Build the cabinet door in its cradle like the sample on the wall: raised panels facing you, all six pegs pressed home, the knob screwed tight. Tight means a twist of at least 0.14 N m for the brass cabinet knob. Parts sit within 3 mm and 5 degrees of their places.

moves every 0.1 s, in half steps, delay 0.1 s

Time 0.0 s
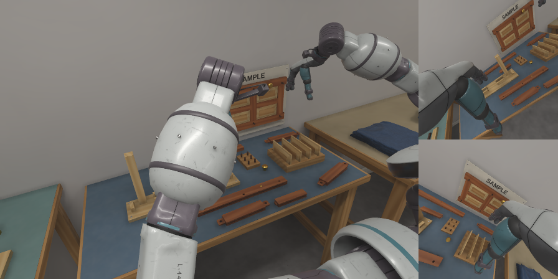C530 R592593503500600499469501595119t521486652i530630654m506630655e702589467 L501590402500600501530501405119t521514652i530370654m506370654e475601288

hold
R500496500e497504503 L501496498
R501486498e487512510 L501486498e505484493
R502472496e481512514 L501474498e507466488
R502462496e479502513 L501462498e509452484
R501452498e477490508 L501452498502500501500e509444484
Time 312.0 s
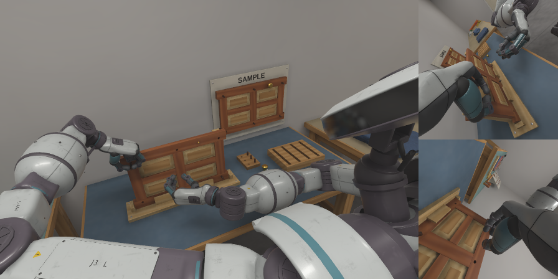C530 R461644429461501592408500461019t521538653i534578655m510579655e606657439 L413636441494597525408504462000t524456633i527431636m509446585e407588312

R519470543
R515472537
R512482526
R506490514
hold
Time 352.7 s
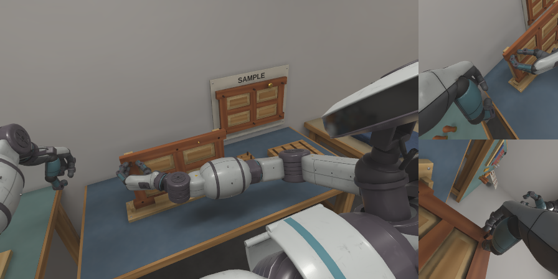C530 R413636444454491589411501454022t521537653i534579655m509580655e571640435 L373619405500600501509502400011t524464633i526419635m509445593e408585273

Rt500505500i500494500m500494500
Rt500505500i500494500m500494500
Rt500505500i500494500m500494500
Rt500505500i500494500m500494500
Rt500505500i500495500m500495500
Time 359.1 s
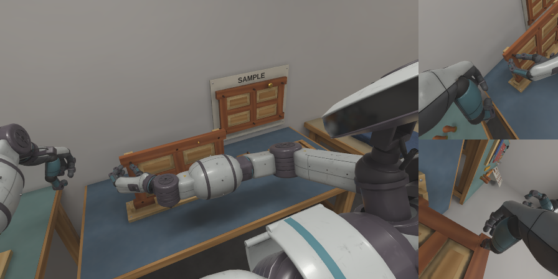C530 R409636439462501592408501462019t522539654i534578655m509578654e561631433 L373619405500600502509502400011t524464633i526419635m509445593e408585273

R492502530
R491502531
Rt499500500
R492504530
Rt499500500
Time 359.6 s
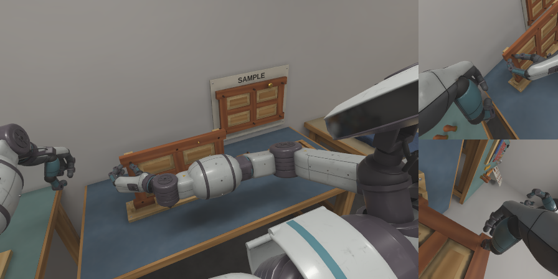C530 R408636439462501593407500462020t522538653i534578655m509578654e561631433 L373618404499600502509502400011t524464633i526419635m509445593e408585273

hold
hold
Rt500497500i500502499m500502500
Ri500502500
R496500522t500496501
R498498508
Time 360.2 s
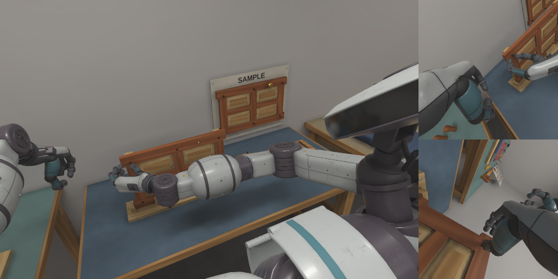C530 R408636440462501593407500462022t521537652i534580655m509580654e560631433 L373618405500600502509502400011t524464633i526419635m509445593e408585273

R504494493t500496502
R509494478t499495502
R524492465498500499500e512498508
R543494459494500499500t500501500e522500513
R571494470486502497500e546504525
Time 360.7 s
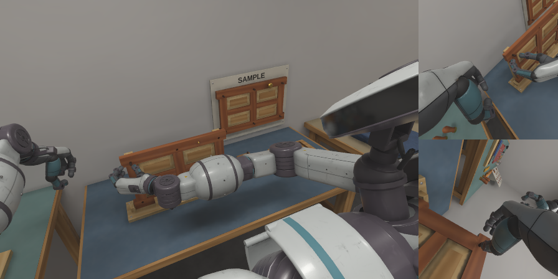C530 R412635435462503593407501462027t521533654i534580655m509580654e562631434 L373619406500600501509501400011t524464633i526419635m509445593e408585274

R597496488477504497500t500503499e570510535
R620496502470504496500e590510543
R633496506467506495500e602508542
R638494506467506495500e606506539
R639494505467506495500e608506534
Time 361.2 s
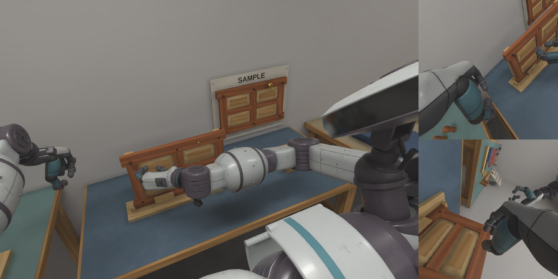C530 R440635432465525590407496465024t521536653i534580655m509580654e580633443 L373619406500600502509502400011t524464633i526419635m509445593e408585273

R638498506467508495500e610506530
R637494508464508495500e611500524
R639498509464508495500e618498519
R639498514465506494500e625498514
R634506527463506493500e632494508
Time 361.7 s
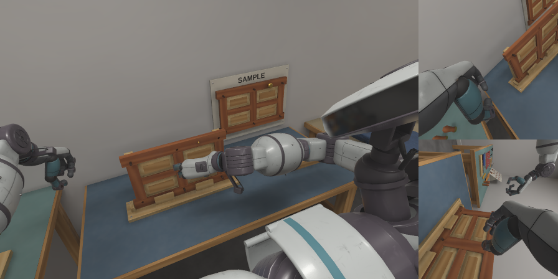C530 R475635433470552580405490471024t521536653i534580655m509580654e610633450 L373619405500600502509502400011t524464633i526419635m509445593e408585273

R629514547462508492500e640488503
R618522568461508494500e644484494
R604530588461506494500
R588538605462506495500
R577542615465506494500
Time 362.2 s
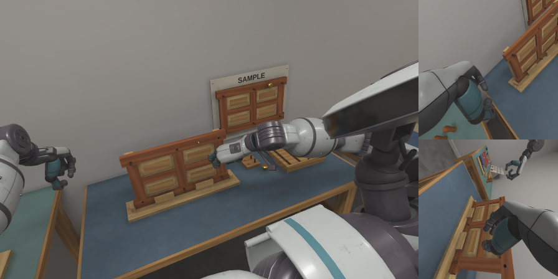C530 R506641448477577560403487480024t521536653i534580655m509580654e645631450 L373619405500600502509502400011t524464633i526419635m509445593e408585273

R569546617465506494500
R566544618465506494500
R566548618465506494500
R566546618467504495500
R566548618466504496500e519492494
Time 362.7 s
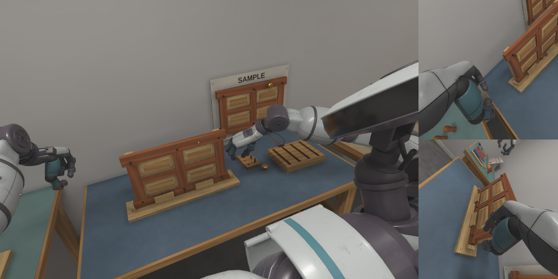C530 R523653477484593534401488489024t521536653i534580655m509580654e665627445 L373619405500600502509502400011t524464633i526419635m509445593e408585273

R566548618466506496500
R566548618467506495500
R565550615467506495500
R563548612468506493500
R558548603470504494500
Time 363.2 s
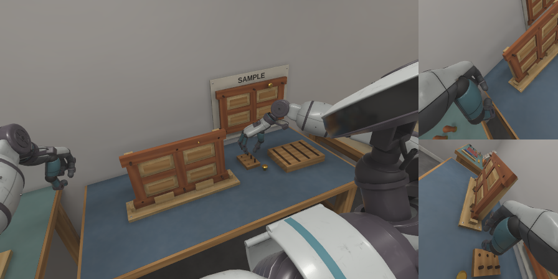C530 R541665506489599505401489497024t521536653i534580655m509580654e665628445 L373619405500600502509502400011t524464633i526419635m509445593e408585273

R547550584476504495500
R532558556484504496500e458508512
R515560528493502496500e475510505
R504552509
R500532500501500498500
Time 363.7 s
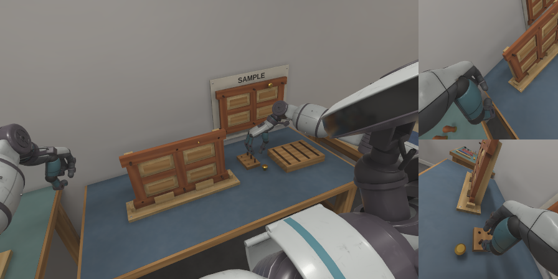C530 R549679522491599489400491500024t521536653i534580655m509580654e653630448 L373619406500600501509501400011t524464633i526419635m509445593e408585273

R500514500
hold
hold
hold
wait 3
R498520499
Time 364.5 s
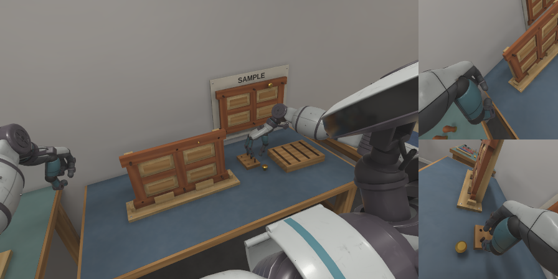C530 R549682522492599489400492500024t521536653i534580655m509580654e652632448 L373619405500600501509502400011t524464633i526419635m509445593e408585273

R495540497500502500500
R496548496
R497538496
R499522497
R498508499
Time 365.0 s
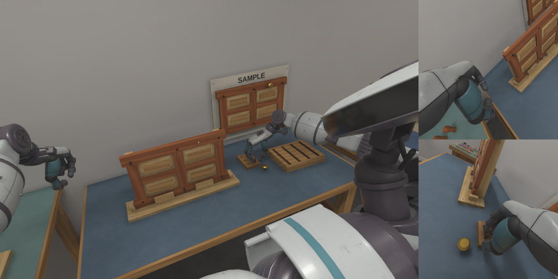C530 R549691521492599489400492501024t521536653i534580655m509580654e651636447 L373619406500600501509501400011t524464633i526419635m509445593e408585273

hold
hold
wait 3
R503500499
hold
hold
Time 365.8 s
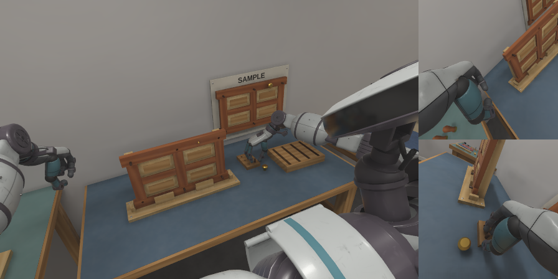C530 R549691521492599489400492501024t521536653i534580655m509580654e651636446 L373619405500600501509502400011t524464633i526419635m509445593e408585273

hold
Rt500501500i500497500m500498500
Rt500505500i500494500m500495500
Ri500494500
Rt500505500i500494500m500495500
Rt500504500i500494500m500495500
Rt500499500i500493500m500495500
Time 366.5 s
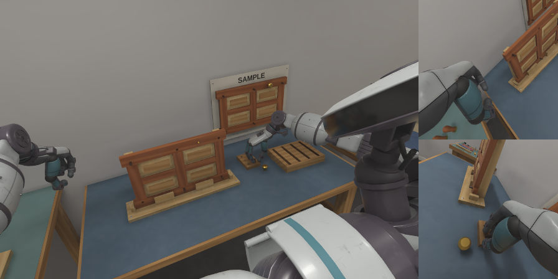C530 R549691521492599489400492501013t521540653i534574655m509575654e651636446 L373619405500600501509502400011t524464633i526419635m509445593e408585273

Ri500493500m500495500
Rm500495500
Rm500495500
Rt500504499i499497498m500499499
R500496500t500505499i499497499
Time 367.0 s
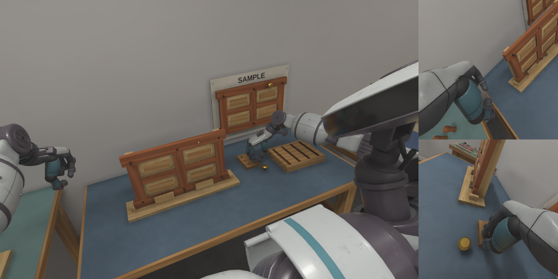C530 R549691521492599489400492501006t521540653i534565655m509567655e651636446 L373619405500600501509502400011t524464633i526419635m509445593e408585273

R502476501
R502452496
R494446481504496502500t500502500m500499500e524476501
R481458457509492504500
R466476429517488511500t500502500i500498500
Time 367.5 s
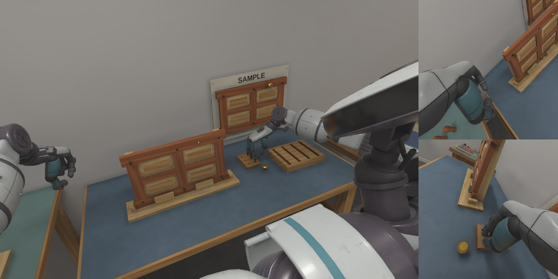C530 R548684520491599490400491500001t521544653i533563655m509568654e654633447 L373619406500600501509502400011t524464633i526419635m509445593e408585273

R451492406524484514500m500498500
R443498391528480516500t500503499i500497499
R438498382530478517500m499497499e541526471
R438500379531476518500t500503499e535524475
R437500381531476518500e525526477
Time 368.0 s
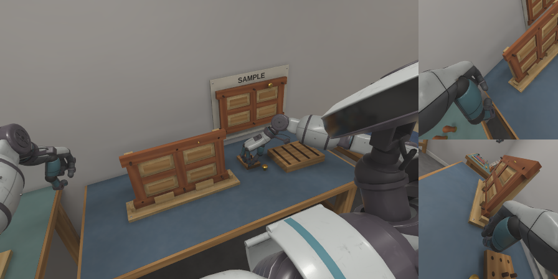C530 R536680496480598509403482483000t521545653i534561654m509567654e666638441 L373619405500600502509502400011t524464633i526419635m509445593e408585273

R437502381529476519500e515532479
R437500381529478519500e507532481
R438502379531478518500e502534483
R437500381531478518500e492536485
R433502384531476518500e480540486
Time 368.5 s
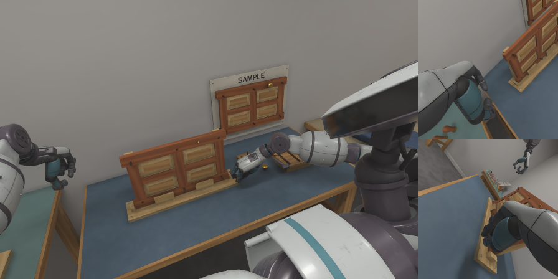C530 R519680466462587530412476458000t521545653i534561654m508566654e669645436 L373619405500600501509501400011t524464633i526419635m509445593e408585273

R426504389531476518500e468544488
R415506402533474519500
R401506417535474520500
R389506440535474520500
R379506460533476519500
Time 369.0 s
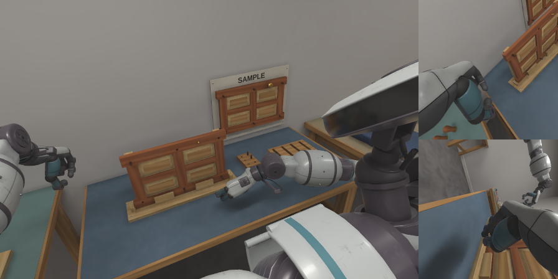C530 R498680440441568543428479434000t521545653i534561654m508566654e659657433 L373619405500600501509501400011t524464633i526419635m509445593e408585273

R374508479533476519500
R371508489531476518500
R371508498531476518500
R373506499532478516500
R388506500529480514500
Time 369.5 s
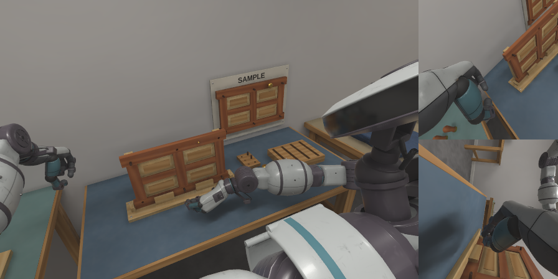C530 R465681433422544544447490416000t521545653i534561654m508566654e632658439 L373619405500600501509501400011t524464633i526419635m509445593e408585273

R406506500523484512500e410468515
R417506505521486511500e422530477
R410508502521484513500e416578444
R400508503522482513500
R405512506521484511500
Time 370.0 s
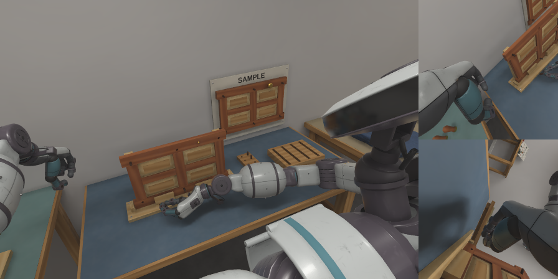C530 R438682433411524538462505408000t521545653i534561654m508566654e607659437 L373619405500600501509501400011t524464633i526419635m509445593e408585273

R421516510518488509500
R447520516513494506500
R470522519
R489516517
hold
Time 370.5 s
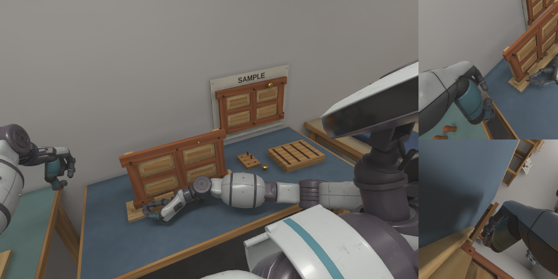C530 R420685435406512532470515406000t521545652i534561654m508566654e588669424 L373619405500600501509502400011t524464633i526419635m509445593e408585273

hold
hold
hold
hold
hold
R496500500500512500500e504488513
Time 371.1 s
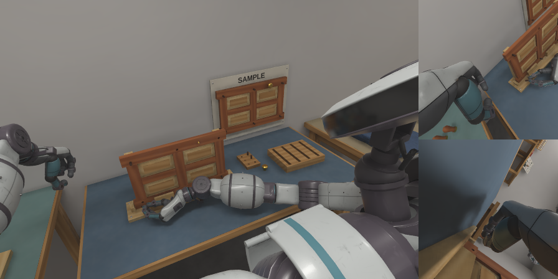C530 R420686436406512532470515406000t521545653i534561654m508566654e588670423 L373619405500600501509502400011t524464633i526419635m509445593e408585273

R491502500499522497500
R492500498499524497500
R496498500498518499500
R498502499498514499500e500468522
R498502499498514499500
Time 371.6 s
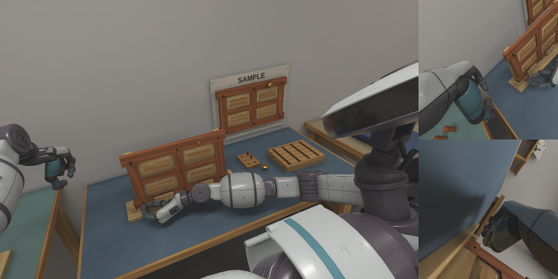C530 R418686437413514547455514412000t521545652i534561654m508566654e588662430 L373619405500600501509502400011t524464633i526419635m509445593e408585273

R493498492498514499500e495518484
R492500494498516499500
R494504499496522498500
R496506504496528498500
R494504504496532498500
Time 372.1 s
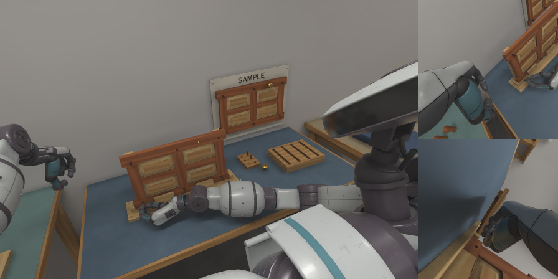C530 R417687436421516559443513419000t521545652i534561654m508566654e587672421 L373619405500600501509501400011t524464633i526419635m509445593e408585273

R492506503497534496500e456580373
R492508503497536496500e451560384
R491506500497536496500e447544391
R491506500497536496500t499502500e446534394
R489504499497536496500e443520400
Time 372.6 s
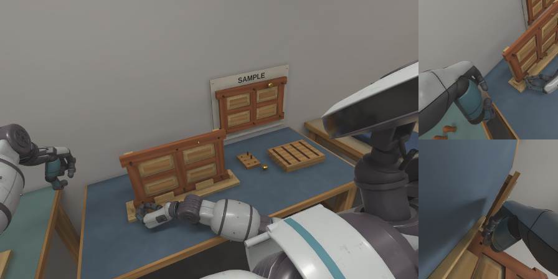C530 R415688438441519578423513438000t521545653i534561654m508566654e576689393 L373619405500600501509501400011t524464633i526419635m509445593e408585273

R489506499497536496500e443510409
R489504499496532498500e447502422
R492504498496526498500e456498440
R496504500499518497500e470498458
R498502499
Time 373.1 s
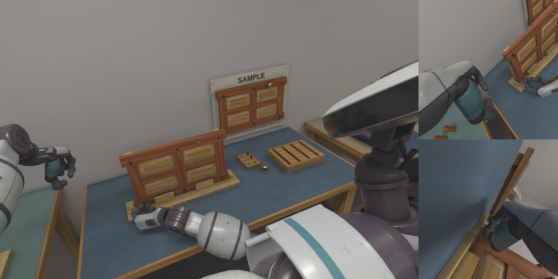C530 R414688438463522590410513460000t521545653i534561654m508566654e564691374 L373619405500600501509502400011t524464633i526419635m509445593e408585273

hold
hold
hold
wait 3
R498496504496498500500e502494519
R496492504493496501500e504488536
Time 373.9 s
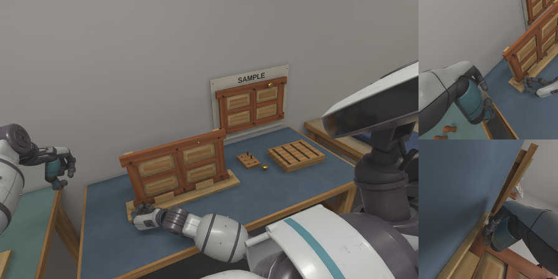C530 R414689438465522591409514462000t521545653i534561654m508566654e562691371 L373619405500600501509502400011t524464633i526419635m509445593e408585273

R496492504e503490530
hold
hold
hold
hold
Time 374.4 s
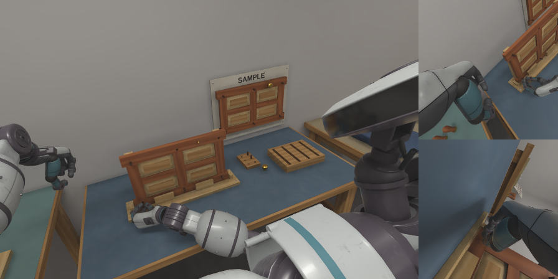C530 R413688439464525590409513460000t521545653i534561654m508566654e562690376 L373619406500600501509501400011t524464633i526419635m509445593e408585273

hold
R500500509e501496512
R497500514497500501500e502492523
R496500516e503488530
R496500513499500502500e502488528
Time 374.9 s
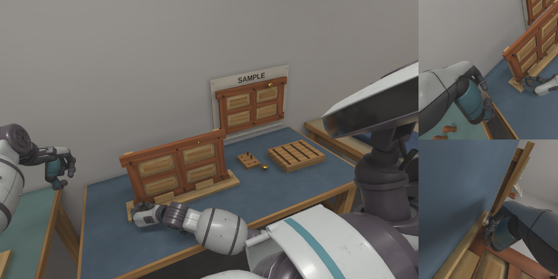C530 R413688441464526589409512460000t521545653i534561654m508566654e563689378 L373619405500600501509502400011t524464633i526419635m509445593e408585273

R496500507e503492517
Re501498507
hold
hold
hold
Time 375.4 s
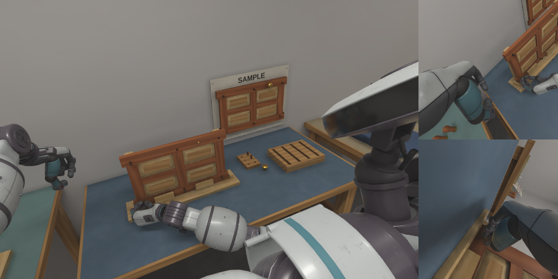C530 R412688442463526589409511460000t521545653i534561654m508566654e563688382 L373619405500600501509502400011t524464633i526419635m509445593e408585273

R499506502e501498507
R497510505e504494515
R497510510e502490523
R496506513t501503499e501488525
R496504512e500490518
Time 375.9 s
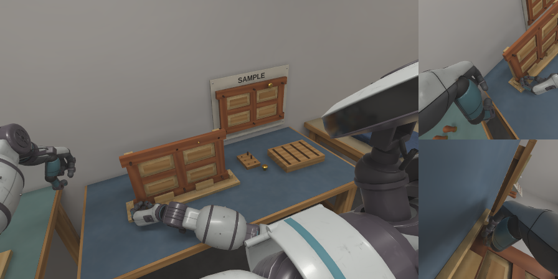C530 R411689443463526589409511460000t521545653i534561654m508566654e563686384 L373619405500600502509502400011t524464633i526419635m509445593e408585273

R499502506e500496509
Re500498504
hold
hold
Rt500502499i499500500m501500500
Rt500498500i501506501m501505501
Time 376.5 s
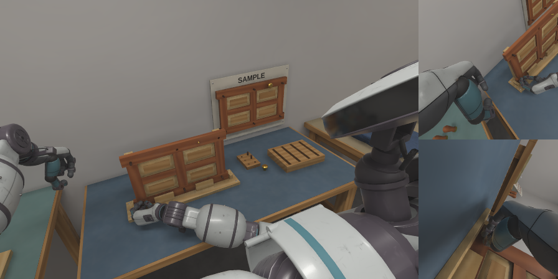C530 R411689444463525589409511459000t521545653i534561654m508566654e563685386 L373619405500600502509502400011t524464633i526419635m509445593e408585273

Rt500494501i500511501m501510501
Rt500493501i500514500m500511501
Ri500511500m500512502
Rm500510502
Ri500503500m500509502
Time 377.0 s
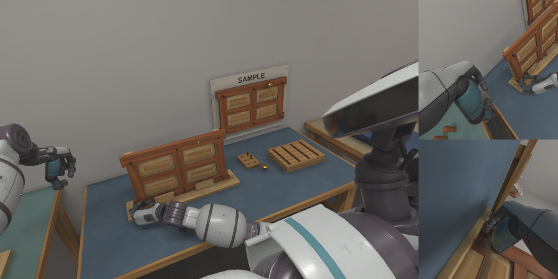C530 R411689444463526589409511460016t521539653i534576655m509575653e563685387 L373619405500600501509502400011t524464633i526419635m509445593e408585273

hold
R502500492m500506503e503500504
R507498472e512504508
R504498462493502501500m500500501e508500511
R490494462483504503500m500496499e493488514
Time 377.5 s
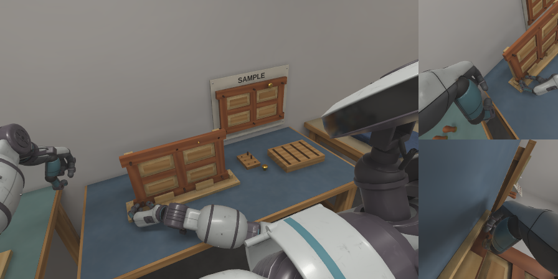C530 R412690441463526589409511459022t521538654i534578655m509583656e565686387 L373619406500600501509501400011t524464633i526419635m509445593e408585273

R480492477480506504500m500495499e480478517
R479496492486504502500m500497499e481476520
R487502504493502501500e488482514
Re496490509
R498498499
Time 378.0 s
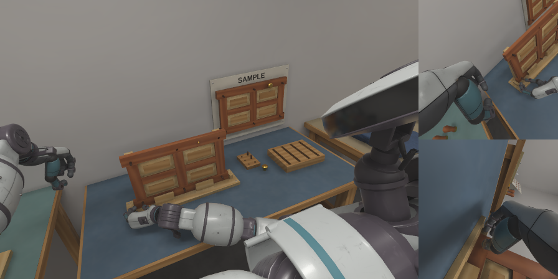C530 R409689437466536587408505462019t521538654i534578655m509578655e562682391 L373619405500600502509502400011t524464633i526419635m509445593e408585273

hold
hold
hold
R497504505e500496509
R496506509e498490517
R493506514e497484523
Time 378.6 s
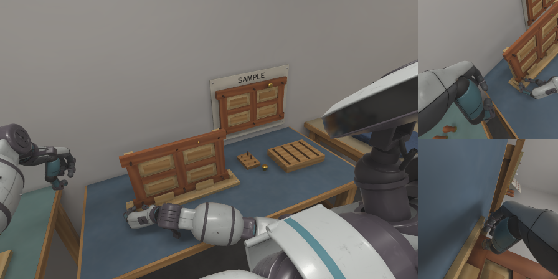C530 R408689437466536587408505462019t521538654i534578655m509578655e562681392 L373619405500600502509502400011t524464633i526419635m509445593e408585273

R493502519e498478526
R494502521e497478528
R494502526e496476530
R493508523t497502499
R493508523t496502499
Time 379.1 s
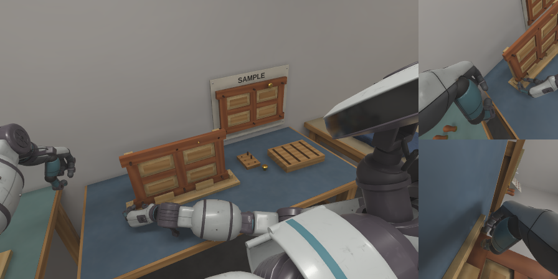C530 R407689439466535587408505462021t524537654i534578655m509578655e561677397 L373618405499600502509502400011t524464633i526419635m509445593e408585273

Rt495503499
hold
Rt494504500
hold
Rt493501500i500502500m500502500
hold
Rt493500499i500502500m500502500
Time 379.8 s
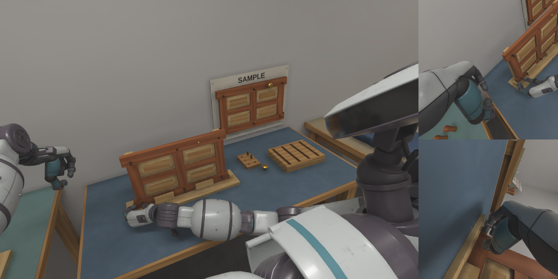C530 R408689439467536587407505463021t524537653i534578655m509578655e560677397 L373618405499600502509502400011t524464633i526419635m509445593e408585273

Rt492501499
R496506522t492501499
R500502509e509488527
R504500496t492501500e515484537
R511498479500496500500t493500500e519484538
